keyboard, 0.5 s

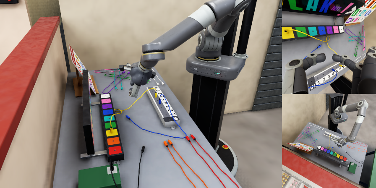R -52 522 1019, -35 80 48, 5 -50 87, 18, tips 0 -22 158, 30 122 160, 0 20 160, -30 125 157. Base. Camera 1535, -1 48 88, 100 1 0

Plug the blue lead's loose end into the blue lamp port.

> a1 f102 w8 k6 e28 j22
